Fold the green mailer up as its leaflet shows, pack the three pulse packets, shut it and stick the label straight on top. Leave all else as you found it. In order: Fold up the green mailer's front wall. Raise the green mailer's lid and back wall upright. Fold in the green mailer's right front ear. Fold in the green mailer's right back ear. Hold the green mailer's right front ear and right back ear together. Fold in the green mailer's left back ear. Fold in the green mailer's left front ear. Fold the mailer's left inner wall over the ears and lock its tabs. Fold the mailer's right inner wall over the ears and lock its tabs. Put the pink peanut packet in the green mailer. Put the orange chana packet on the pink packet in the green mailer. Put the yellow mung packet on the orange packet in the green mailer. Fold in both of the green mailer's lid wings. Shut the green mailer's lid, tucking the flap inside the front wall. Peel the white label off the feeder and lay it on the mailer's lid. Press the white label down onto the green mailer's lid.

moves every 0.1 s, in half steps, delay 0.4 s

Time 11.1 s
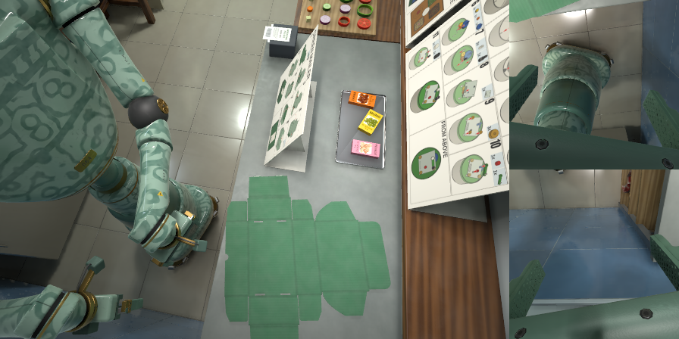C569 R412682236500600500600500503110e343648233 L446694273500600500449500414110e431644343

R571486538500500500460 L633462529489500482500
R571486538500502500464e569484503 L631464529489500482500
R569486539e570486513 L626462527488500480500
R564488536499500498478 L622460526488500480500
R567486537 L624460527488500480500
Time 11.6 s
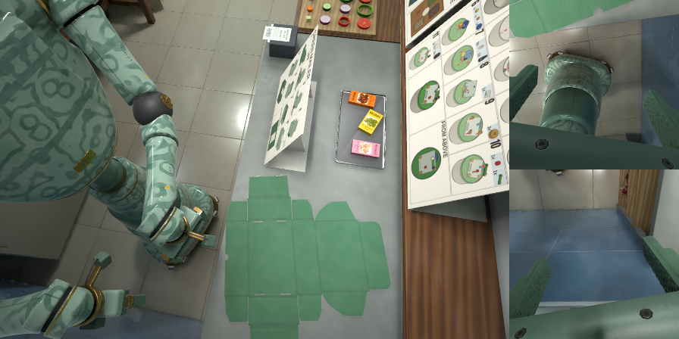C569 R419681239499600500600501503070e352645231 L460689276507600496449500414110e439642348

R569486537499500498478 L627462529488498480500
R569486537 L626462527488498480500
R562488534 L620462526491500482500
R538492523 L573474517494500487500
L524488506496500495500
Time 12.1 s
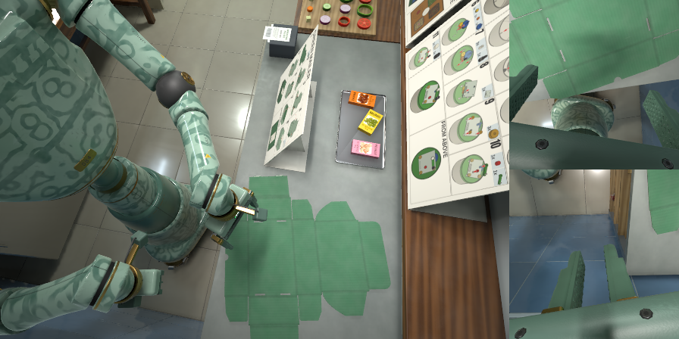C569 R438677249500600500600500503007e371641236 L494679283523596486449500414110e453635356

hold
hold
hold
hold
R500502500 L500504500
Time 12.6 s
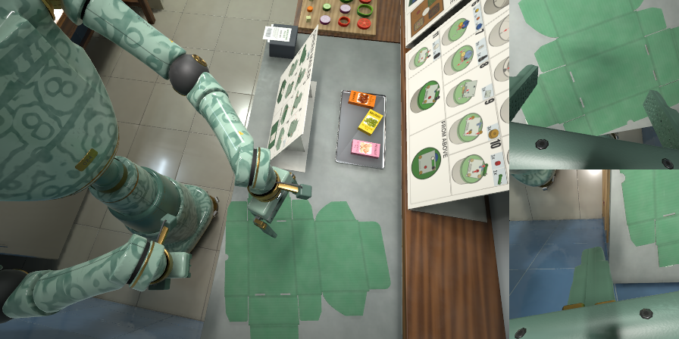C569 R449676255500600500600500503000e379639241 L514673287533592480449500414110e458631359

R498508501e502504491 L498510499e498512499
R498518501e503506481 L498518499e497526497
R500528500e502512477 L498528501e495538495
R500536500e502520479 L500536500e493544496
R500544500e501526481 L501546502e493550496
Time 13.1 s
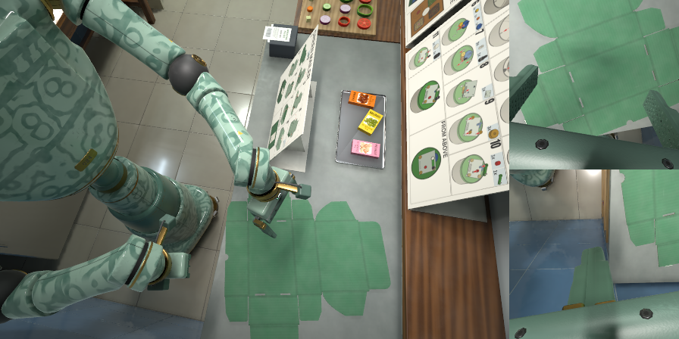C569 R449676255500600500600500503000e379639240 L514674287533592480449500414110e458631359

R498554501e499530484 L499554502e493552496
R500548500e500532485 L498548501e495548495
R500540500e503532489 L499540498e497546497
R500540500e503532489 L500540500e497546497
R500538500e503532489 L498540501e497546497
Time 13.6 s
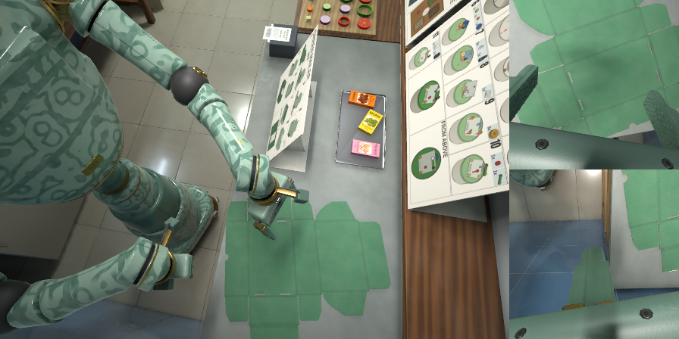C569 R449686255500600499600500503000e380645235 L514684287533592481449500414110e456643358

R498540501502502501500e503532489 L498540501e498546499
R498538501e503534489 L498538501e499546498
R500540500500500500500e503534489 L500540500e499548496
R501540502e503536489 L500540500e499548496
R498542501e503536489 L501542502e499548496
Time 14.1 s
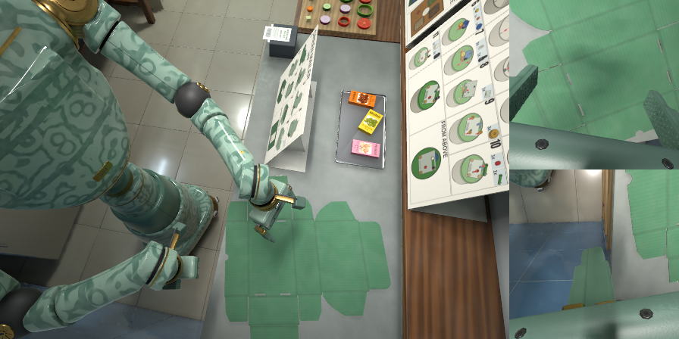C569 R449698255500600500600500503000e380653232 L514695287533592480449500414110e455656357

R498540501e503534489 L500540500e499548496
R500540500e503534489 L498542501e499548496
R500540500e503534489 L498540501e499548496
R500540500e503534489 L500540500e499548496
R500540500e503534489 L500540500e498548494
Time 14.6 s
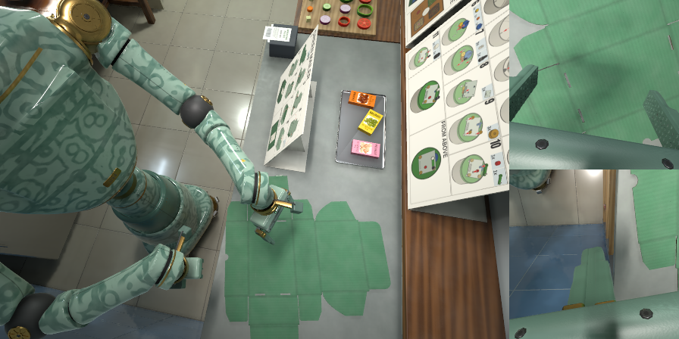C569 R448709255500600500600500502000e381663229 L514707287533592481449500414110e455669356

R498540501e503534489 L498540501e499550496
R498540501e505534488 L499540502e499550496
R500540500e505534488 L499542502e496550495
R500538500e505532488 L500538500e498548492
R498536501e506530486 L500534500e498548492
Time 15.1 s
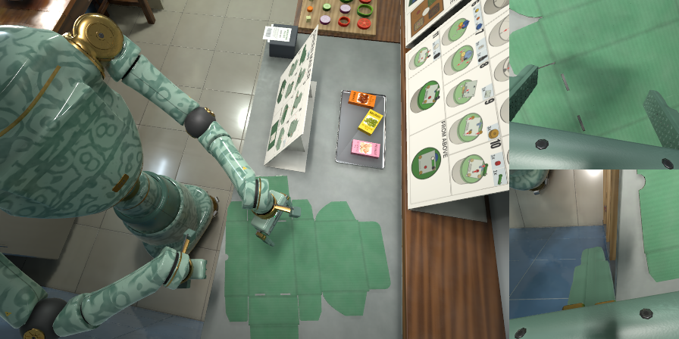C569 R449720255500600500600500502000e382672226 L514718287533592480449500414110e454682355

R498536501e506528484 L500536500e498550492
R501534502e508526483 L498534501e495550491
R500524500e510522483 L498524501e495546489
R498514501e506508486 L498514501e492532488
R498504501e504496491 L500504500e493514490
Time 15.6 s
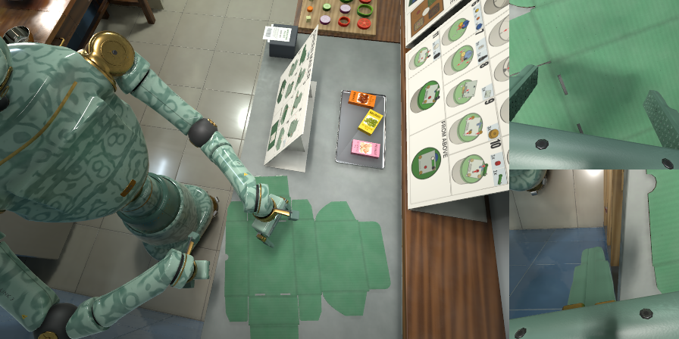C569 R448729255500600500600500502000e383679224 L514727287533592480449500414110e454692354

hold
hold
hold
hold
R501516502 L523520485
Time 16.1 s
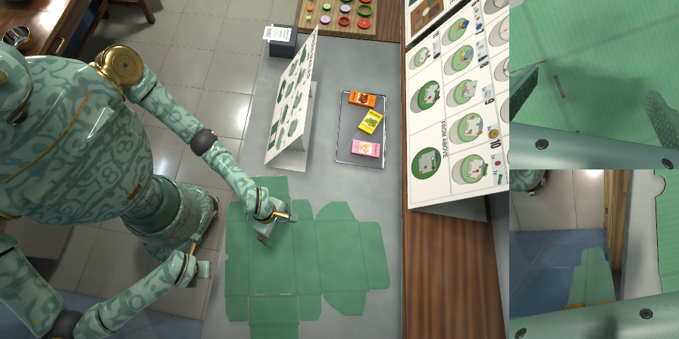C569 R448735255500600500600500502000e385682220 L514732287533592480449500414110e452702352

R501530502 L548540472
R501536502 L561548464
R500534500 L557544467
R498520501499500498500 L534524480
L513506494
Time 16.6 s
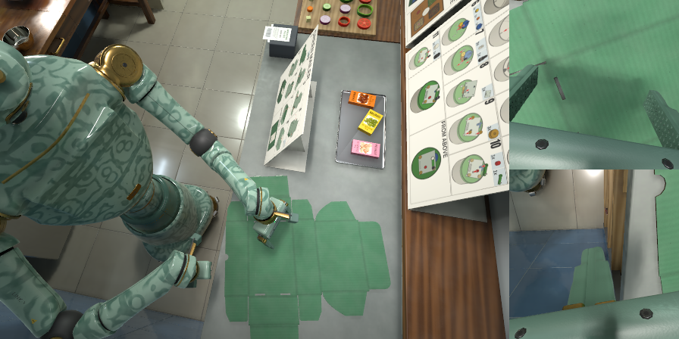C569 R448737255500600500600500502000e385684221 L517735285533592481449500414110e455698349

hold
hold
L500502500
L500516500
L498530501
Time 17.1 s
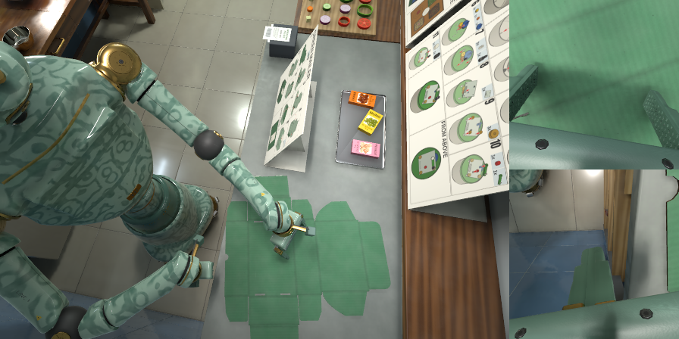C569 R449743255500600500600500502000e384686222 L526743280533593481449500414110e459689343

L498528501
L498530501
L498528501
L494526502
R504502499 L481524505
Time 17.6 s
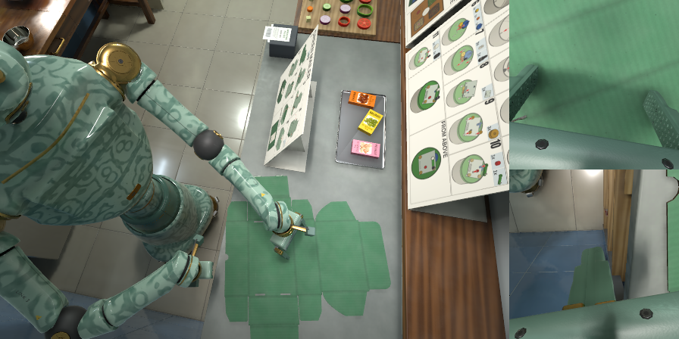C569 R448742255500600500600500502000e384686222 L527745279534592480449500414110e459689343

L463524508
L447522511
L441522513
L445524511
L447524511504500505500
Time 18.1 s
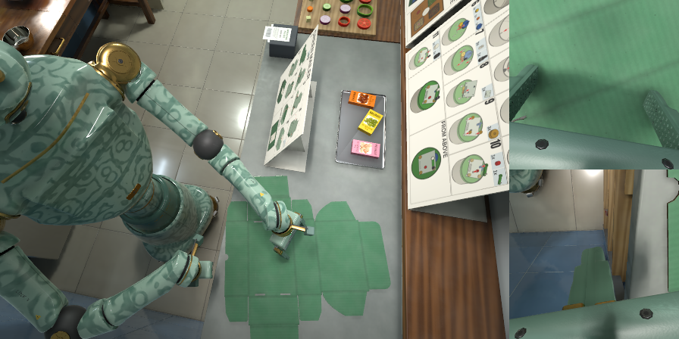C569 R449743255500600500600500502000e384686222 L526745280535592480449500414110e458693345

L445524511
L441522513
L445524511
L447522511
L446524513
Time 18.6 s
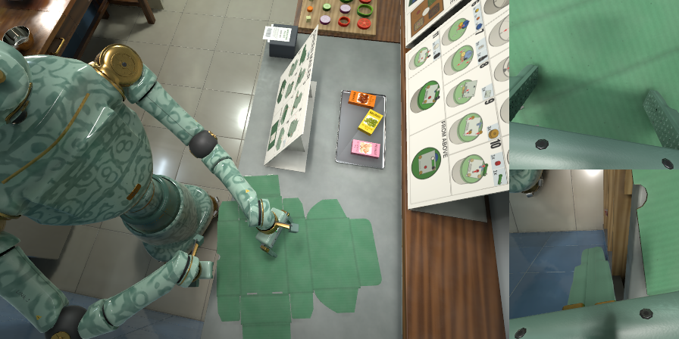C569 R449743255500600500600500502000e384686222 L514745281535591479450500414110e450702350

L449524512
L462526511
hold
hold
L488524503
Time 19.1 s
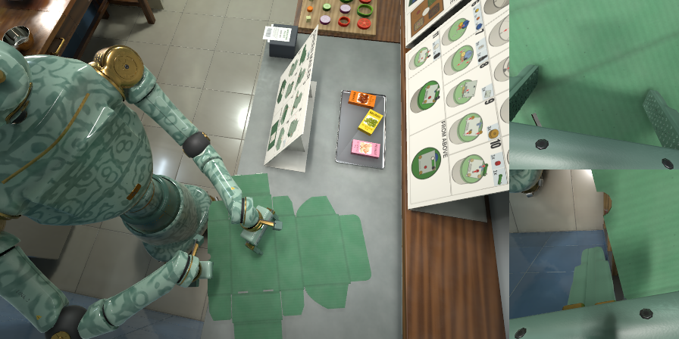C569 R449743255500600500600500502000e384686222 L504745283535591479450500413110e444708353

hold
Re494524514
Re486548531
Re483560544
Re487556549 L488522503
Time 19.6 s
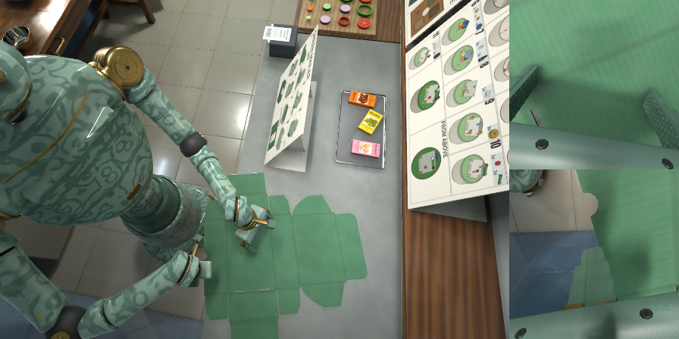C569 R449743255500600500600500502000e384686222 L500745284535591479450500414110e442710354

Re489554555
Re490550561
Re494546566
Re496540568
Re499526546
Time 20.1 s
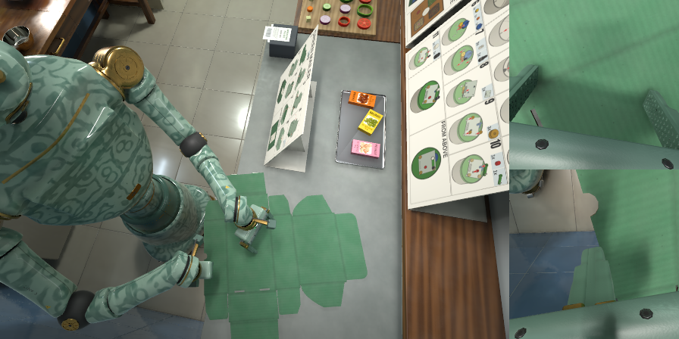C569 R449742255500600500600500502000e380700233 L500745284535591480450500414110e442710354

R500500500
hold
hold
R499500498
R495502497500498500500
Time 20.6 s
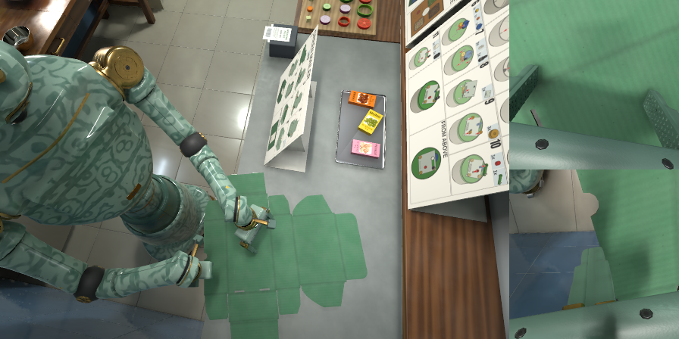C569 R449743255500600500600500502000e379708246 L500745284535591480450500414110e442710354

R493506496500496500500
R492506494500494500500
R492506494500494500500
R494508493
R494510493499496502500
R495508495
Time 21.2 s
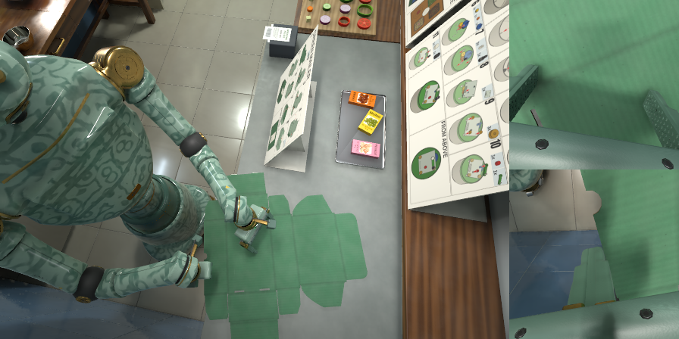C569 R447743255500600500600500504000e378708245 L500745284535591480450500414110e442710354

R495508497500498500500
R498510499
R499512498
R500512500
R502508501
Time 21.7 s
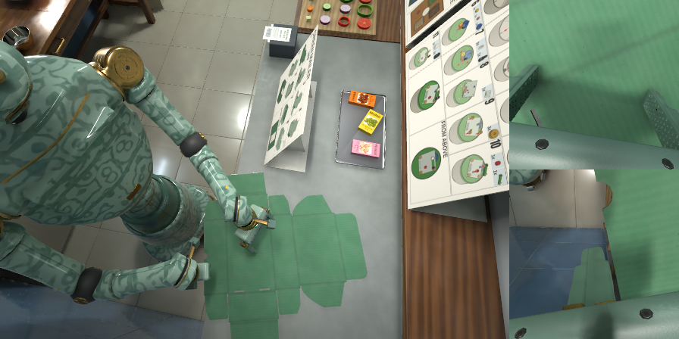C569 R446745253499600499600501508000e376709244 L500745284535591480450500414110e442710354

R506504500
R509500502
R511500501
R510500499
R510500499
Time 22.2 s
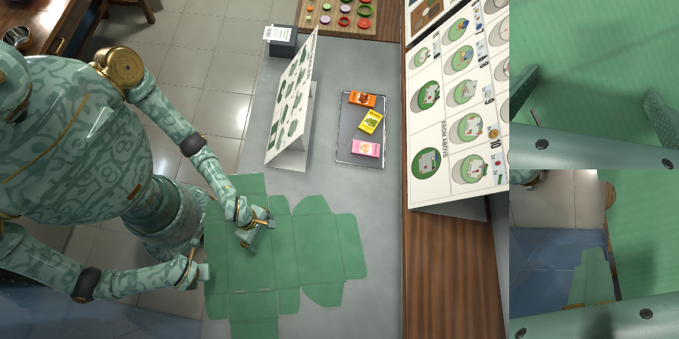C569 R446748253500600500600500508000e376709245 L500745284535591480450500414110e442710354

R509498502
R500500500
hold
R500500500
hold
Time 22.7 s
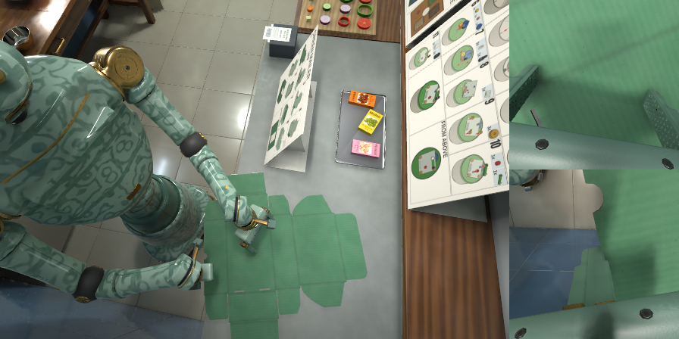C569 R448748253499600500600501508000e378708245 L500745284535591480450500414110e442710354

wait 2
R502498501
R504498501
R504494501502500491500
R505486503501500483500
R507480502502500477500
R509478502503500472500
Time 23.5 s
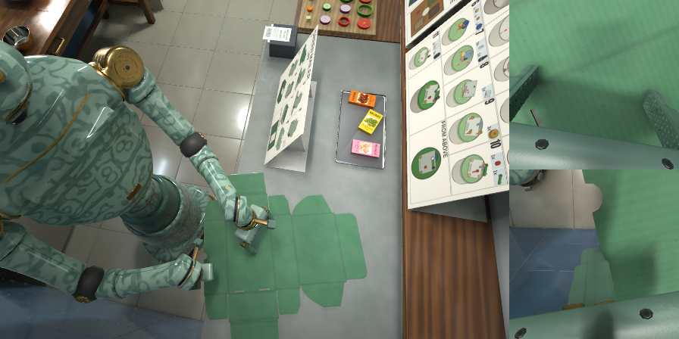C569 R448748253500600500600500508000e378708245 L500745284535591480450500413110e442710354

R511474501503500472500
R513472502503500472500
R515472502503500472500
R519474503503498474500
R524474504502500477500
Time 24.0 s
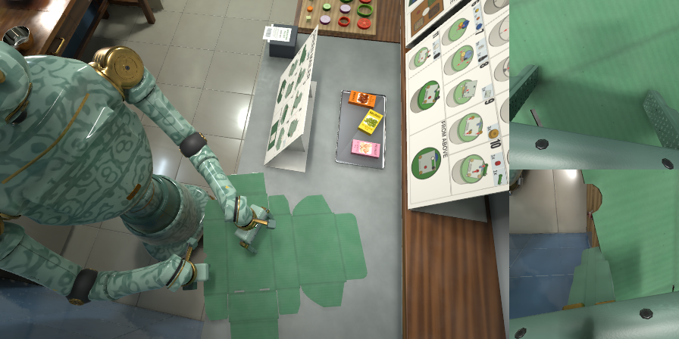C569 R449745253517598501598483508000e370711243 L500745284535591480450500414110e442710354

R530474504502500479500
R537478504501500481500
R540484503501500483500
R543490504502498485500
R538492504502498487500
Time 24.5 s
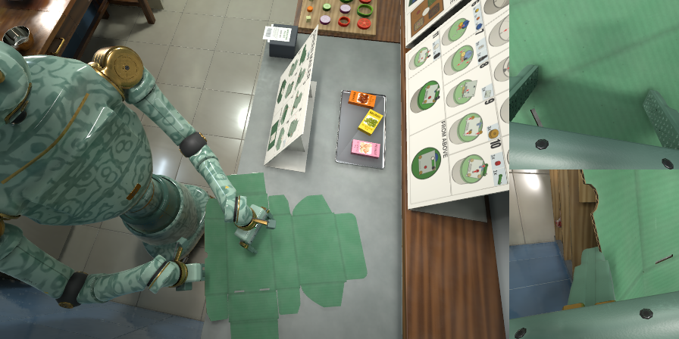C569 R453738254538592502592462507000e365712242 L500745284535591480450500413110e442710354

R526496503502500491500
hold
R506502500
hold
R508500500501500496500
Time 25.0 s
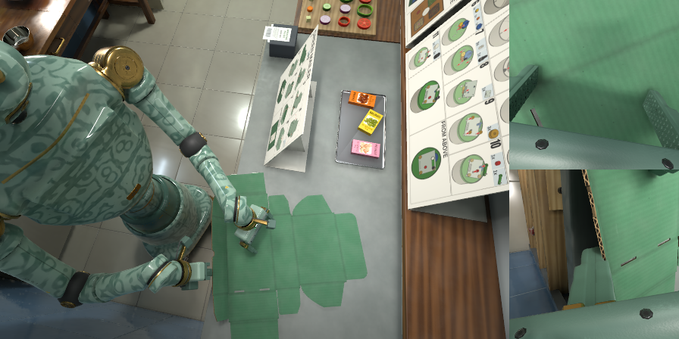C569 R462734254550586504586450507000e367712242 L500745284535591480450500413110e442710354

R523494502502500485500
R540488503503500472500
R549492503504500463500e483512513
R551500504504498462500
R551512504502500464500
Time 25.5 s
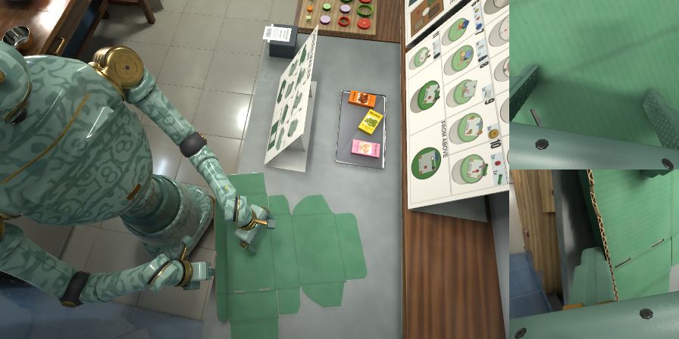C569 R463733255553585504585447507000e367712242 L500745284535591480450500413110e442710354

R545516504501500473500
R516494499500500500500
R484464496501498525522
R471452487504496536500
R469458480509492539540
